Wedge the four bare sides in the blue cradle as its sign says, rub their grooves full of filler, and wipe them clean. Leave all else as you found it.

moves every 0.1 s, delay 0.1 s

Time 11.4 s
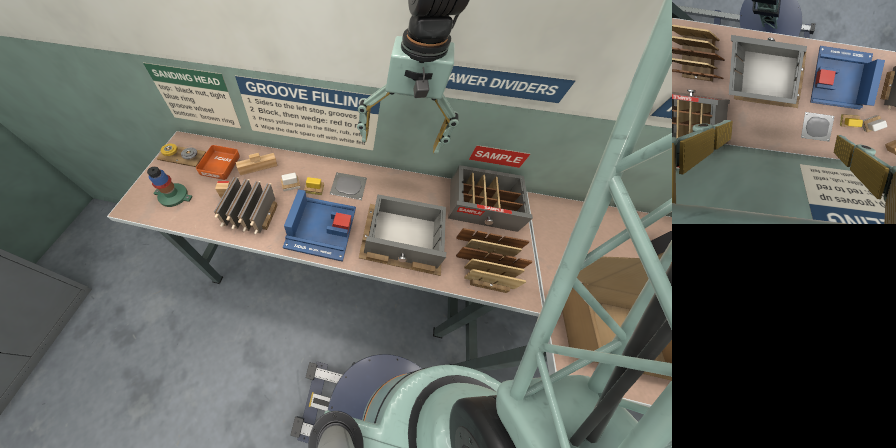C558 R538625395500600500403500524176e543453316

hold
R492503498500496500500
R479507496500491500497
R466511494500485500500
R457514493500480500500
R453516492500478500497
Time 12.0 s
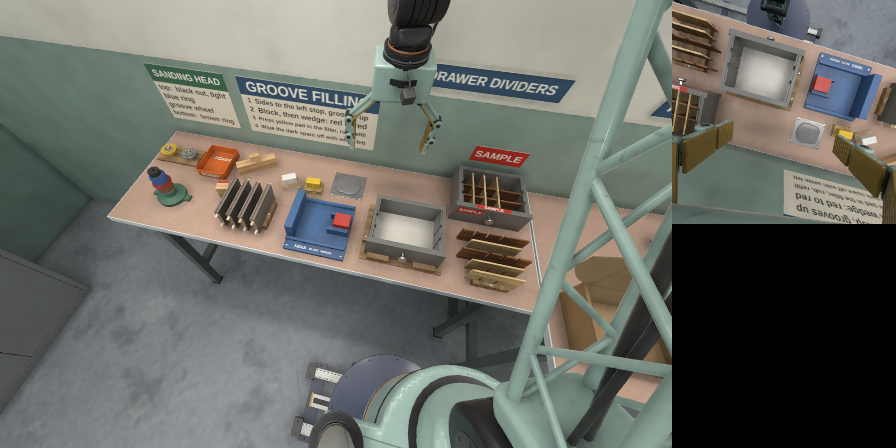C558 R525630393501600500400501502173e536455318

R451516492500478501495
R452516491500479501500
R452516491500478502500
R452516491500478502500
R452516491500478502496
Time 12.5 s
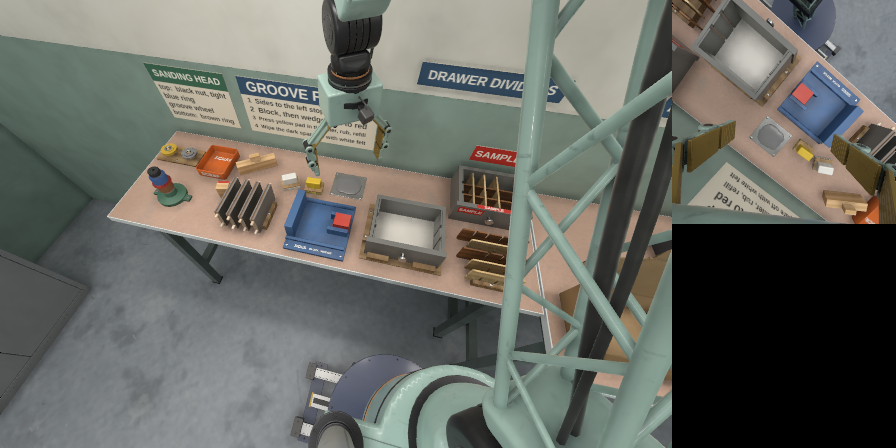C558 R498639388502600500408502461168e519459322

R451516491500479502500
R452516491500479502500
R452516491499478502500
R452516492499478502495
R452516492500478502500
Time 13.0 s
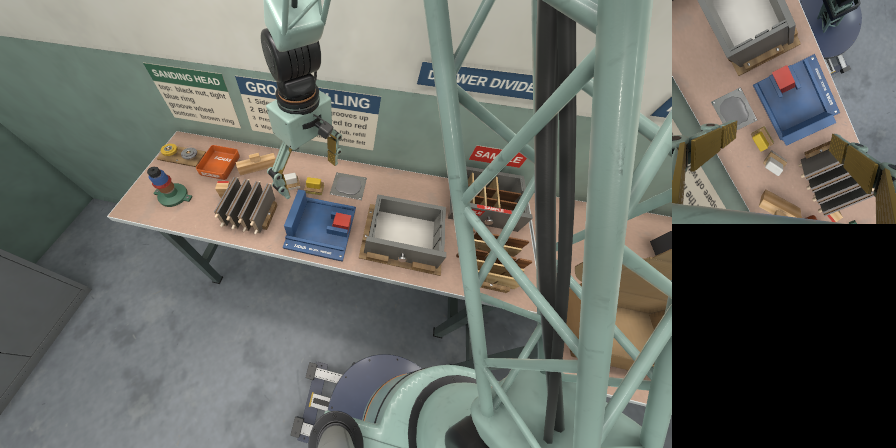C558 R472648384502600500432501427159e502466324

R452516492500478502500
R451516491500478502500
R451516492500479502497
R457514492500481502500
R465512494500484503500
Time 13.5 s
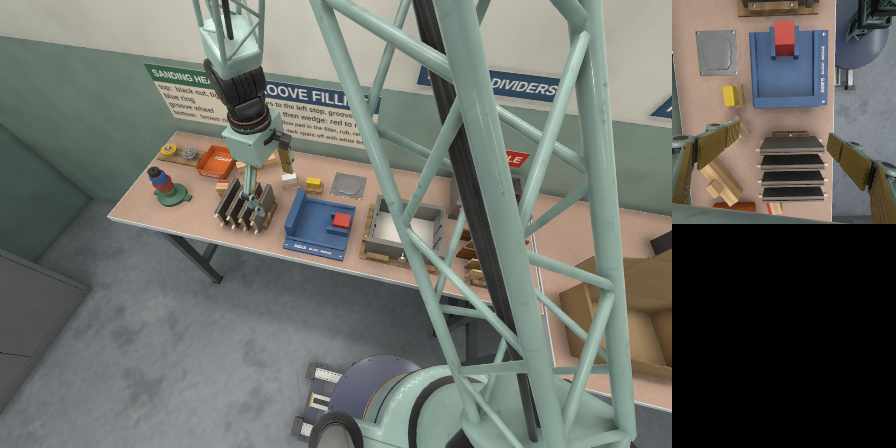C558 R446657379502600500467501406156e484475325

R478507496500490503500
R491502499500496502500
hold
hold
R500501501
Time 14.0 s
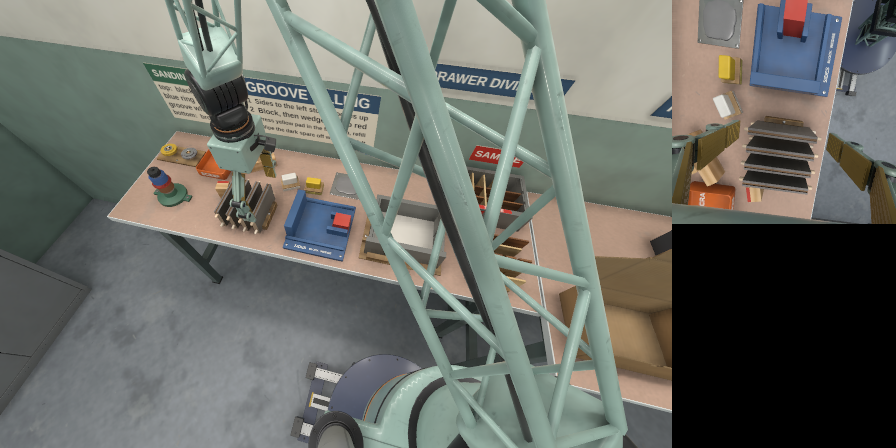C558 R440658378501600500476500403156e480477325

R501508501
R501515501
R501516500
R501511499
R500505500
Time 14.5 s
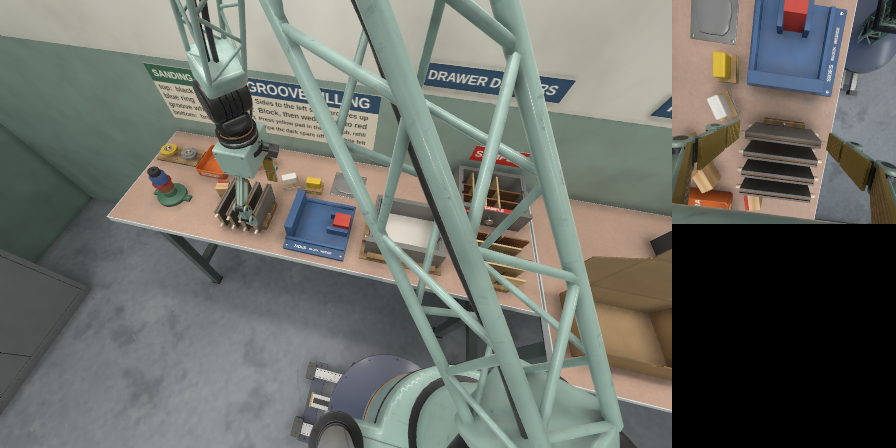C558 R441664378500600500476500403156e479480328

hold
hold
R501499500500500500472
hold
R500500500
hold
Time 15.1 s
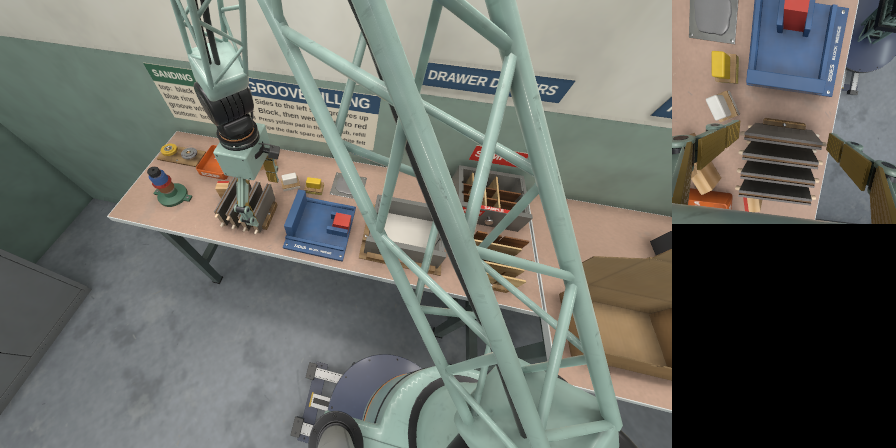C558 R441665378500600500476500403147e478480328

hold
hold
hold
hold
R501488500
R503475499
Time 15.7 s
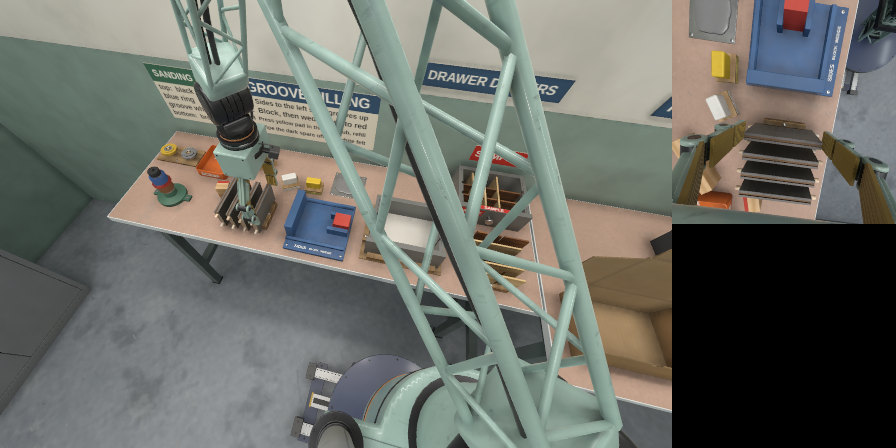C558 R441664378500600500476500403139e479479327

R512463497
R522461497
R535467494
R544478493
R549488493
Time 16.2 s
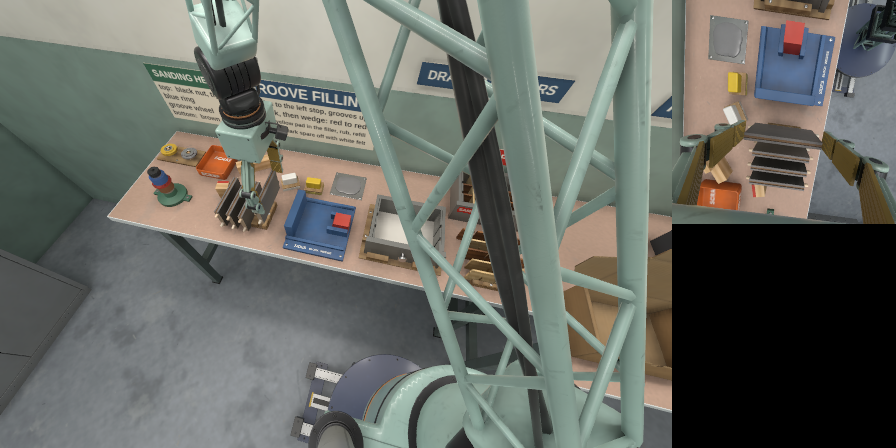C558 R453646376499600501476501403139e494465318

R548492493
R537500494
R523506496
R510506498
hold
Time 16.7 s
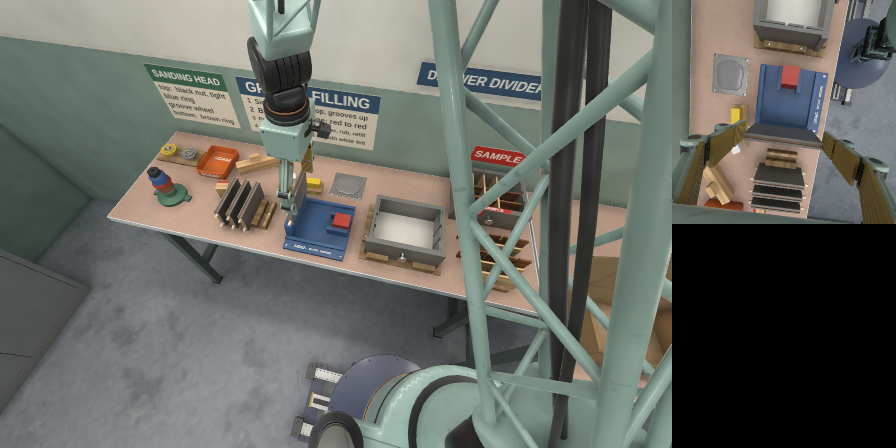C558 R471645373499600501476500403139e503461317

hold
hold
R500511501
R500522501
R499531501
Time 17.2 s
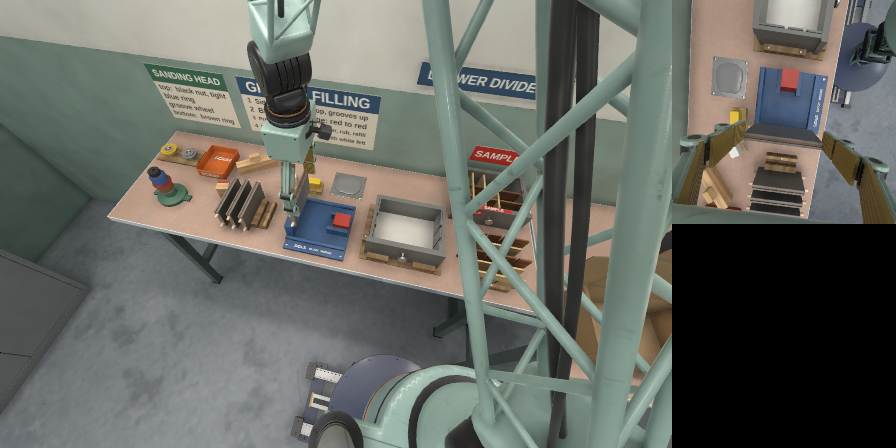C558 R472648373500600500476500403139e501464321

R499531500
R499527501
R499519501500500500500
R499510501
R499506501
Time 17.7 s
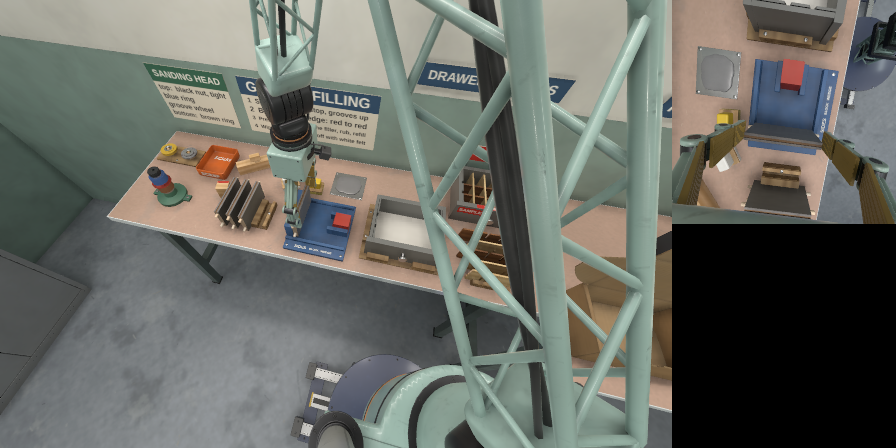C558 R472662374501600500476500403139e496472329

R499503501
hold
hold
R499502501500500500516
hold
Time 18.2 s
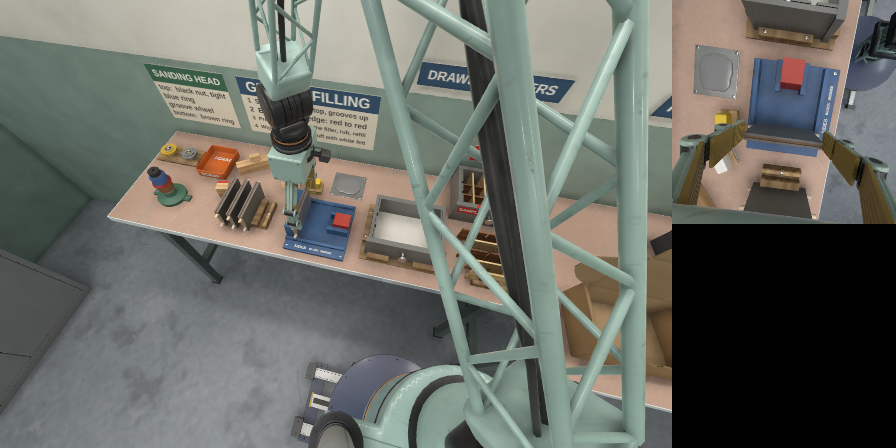C558 R471663374501600500476500403139e496472329

hold
hold
hold
hold
R498495500
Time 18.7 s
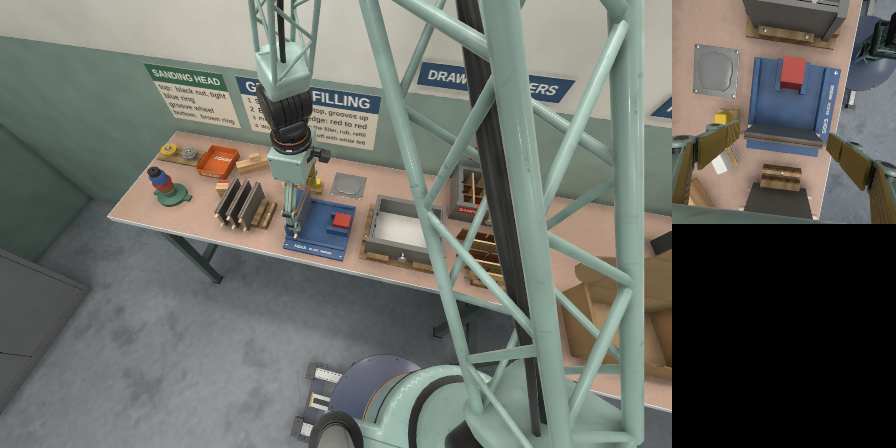C558 R471664374501600500476500403156e496473329

R493486501
R481484503
R466491506
R454499508
R450500508
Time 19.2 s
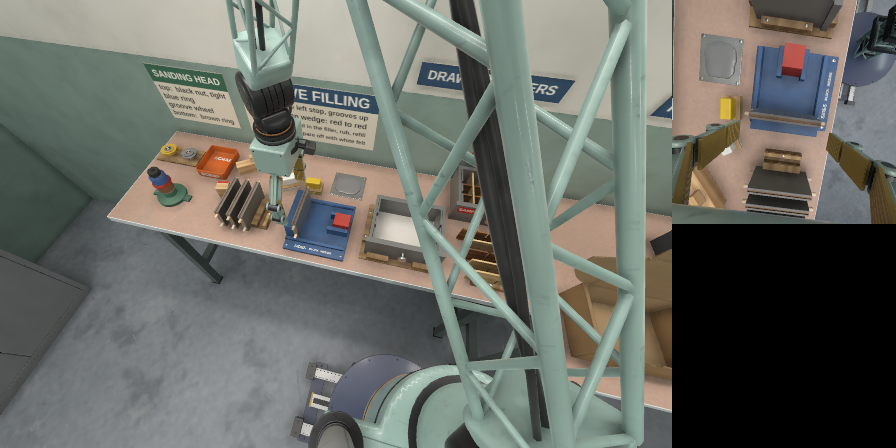C558 R458659376501600500476500403156e490473326

R450500508
R451500508
R456501507
R465500505
R479500503501500503500
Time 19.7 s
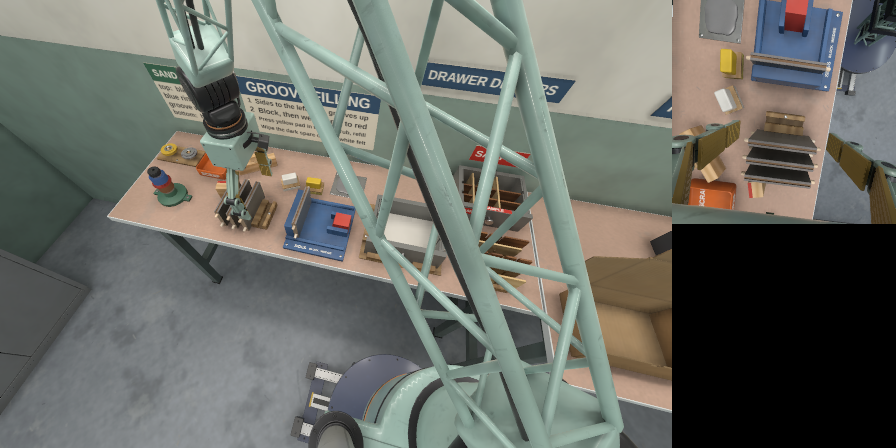C558 R435658380502600499476500403156e478479325

R491500502
hold
hold
hold
R501508500
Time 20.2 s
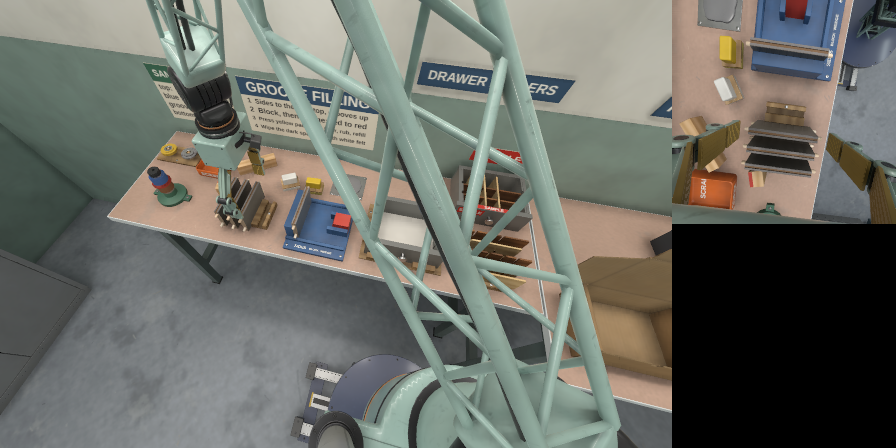C558 R431658381500600500476500403156e476480325

R501516500
R501517500
R501511500
hold
R500501500
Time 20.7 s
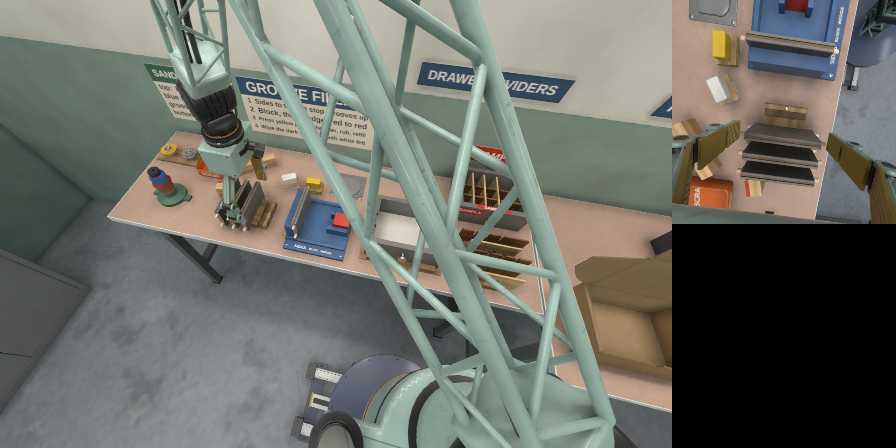C558 R431665381500600500476500403156e474483328

hold
R500500500500500500472
hold
hold
hold
hold
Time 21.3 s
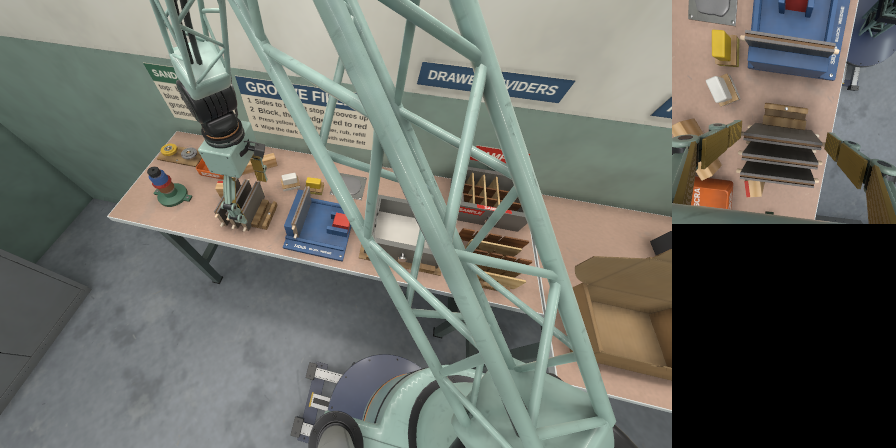C558 R431665381500600500476500403140e474483328

hold
hold
hold
R501487500
R504473499
R515461497
